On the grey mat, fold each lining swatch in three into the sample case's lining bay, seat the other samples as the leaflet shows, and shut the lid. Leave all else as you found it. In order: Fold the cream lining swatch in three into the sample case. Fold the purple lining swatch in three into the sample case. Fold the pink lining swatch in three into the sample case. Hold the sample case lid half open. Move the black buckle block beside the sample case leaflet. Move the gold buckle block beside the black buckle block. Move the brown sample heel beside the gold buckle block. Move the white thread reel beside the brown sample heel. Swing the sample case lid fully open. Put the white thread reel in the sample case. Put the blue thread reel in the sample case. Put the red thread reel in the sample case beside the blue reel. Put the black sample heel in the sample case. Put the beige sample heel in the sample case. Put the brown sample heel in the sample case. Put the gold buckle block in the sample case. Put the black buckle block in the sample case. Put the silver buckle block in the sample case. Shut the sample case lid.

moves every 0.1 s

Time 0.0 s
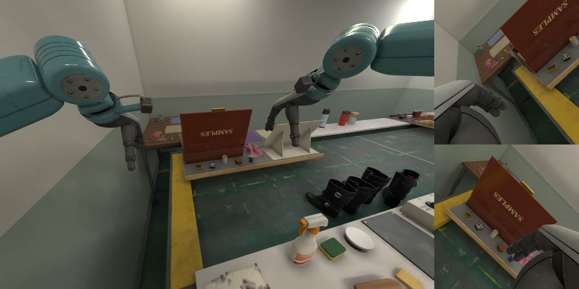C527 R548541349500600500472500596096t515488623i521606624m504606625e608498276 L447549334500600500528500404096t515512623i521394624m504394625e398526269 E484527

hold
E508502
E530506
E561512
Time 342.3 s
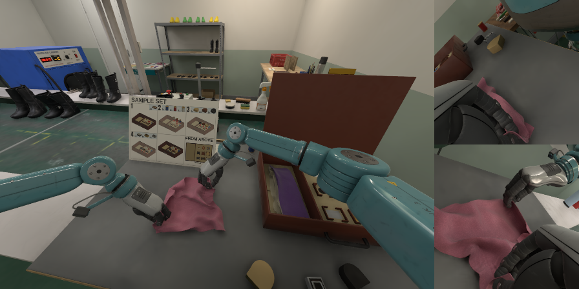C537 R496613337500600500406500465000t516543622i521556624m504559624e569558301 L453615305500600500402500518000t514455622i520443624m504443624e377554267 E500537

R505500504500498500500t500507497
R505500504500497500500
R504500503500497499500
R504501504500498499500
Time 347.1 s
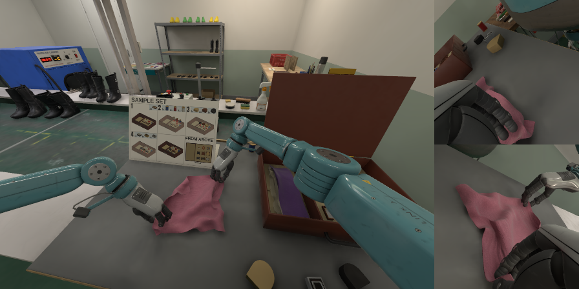C537 R507615346500600500417500444000t516543622i521556624m504559624e556557302 L453616305500600500402500518018t515470624i521437626m504437625e377554267 E500537

hold
Lt500501500i500499500m500499500
L500501500
L499502500t500501500i500498500m500499500
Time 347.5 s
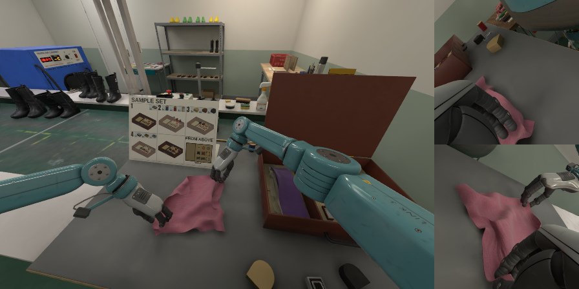C537 R507615346500600500417500444000t516543622i521556624m504559624e556557302 L453616305500600500402500518020t515471624i521436626m504435625e377554267 E500537

L498503500i500499500
L498503500t500502500i500499500m500499500
L498503500i500499500
L497502499499500501500
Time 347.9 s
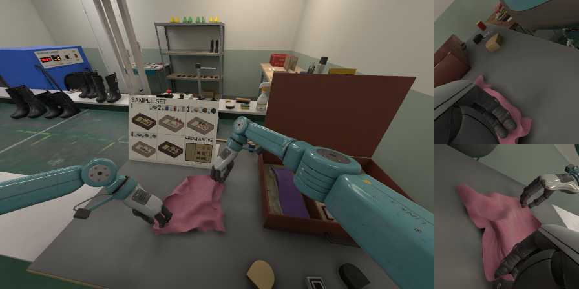C537 R507615346500600500417500444000t516543622i521556624m504559624e556557302 L453617305500600500402500518023t515472624i521434626m504434625e377555266 E500537

L496501499
L495501500500500500500
L493501500
L491500500
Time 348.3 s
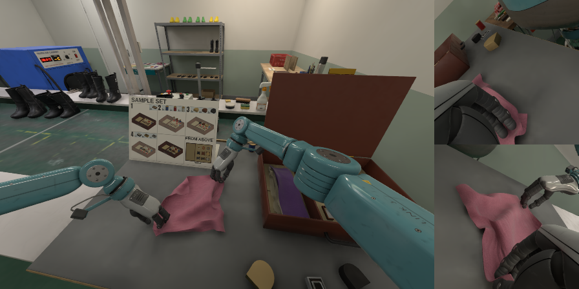C537 R507615346500600500417500444000t516543622i521556624m504559624e556557302 L450618304500600500402500518024t515473624i521433626m504434626e376555265 E500537

L490500500
L489500500
L489500501
L489500501
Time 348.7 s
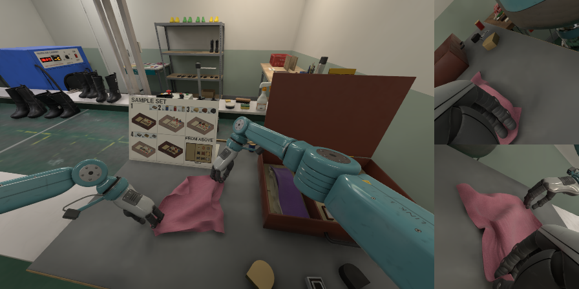C537 R507615346500600500417500444000t516543622i521556624m504559624e556557302 L446618305500600500402500518024t515473624i521433626m504434626e375554262 E500537

L489500500
L490500500
L491500501
L493500501m500499500
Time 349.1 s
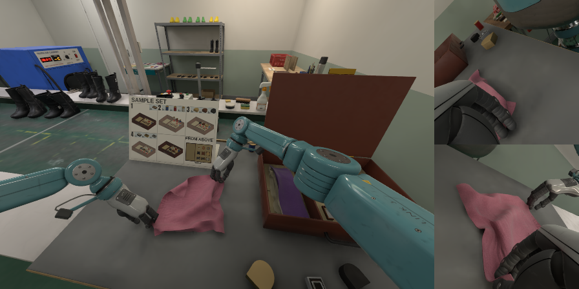C537 R507615346500600500417500444000t516543622i521556624m504559624e556557302 L441618305500600500402500518024t515473624i521433626m504434626e374553260 E500537

L496500500
L498499500500499500500t501501500i500499500m500498500
L500495502
L502489504500498500500t500502500
